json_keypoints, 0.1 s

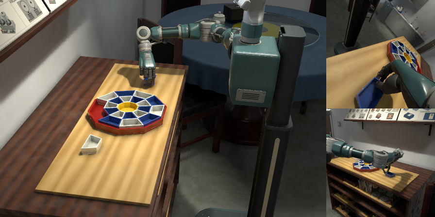R 475 -340 47, 1 0 -100, -37 93 0, 0, tips 15 40 124, 23 55 125, 6 54 125, -10 40 64, -21 39 58. Base. Camera 168 1489 944, 11 -86 -49, -99 -15 3
{"arm": {"points": [474.3, -340.1, 167.5, 479.0, -349.3, 47.5, 471.7, -330.7, 47.5], "thumb": [15.1, 40.2, 124.3], "index": [23.4, 54.7, 125.3], "middle": [5.9, 53.9, 125.3], "ring": [-10.1, 40.1, 63.7], "little": [-21.1, 38.9, 58.0]}, "base": [0.0, 0.0, 0.000]}

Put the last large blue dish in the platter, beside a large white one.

{"arm": {"points": [476.1, -337.2, 193.8, 481.0, -346.4, 73.8, 473.6, -327.7, 73.8], "thumb": [17.0, 61.1, 115.5], "index": [21.7, 46.4, 121.9], "middle": [5.4, 45.0, 120.7], "ring": [-10.1, 40.1, 60.8], "little": [-20.3, 39.9, 55.5]}, "base": [0.1, 0.0, 0.000]}
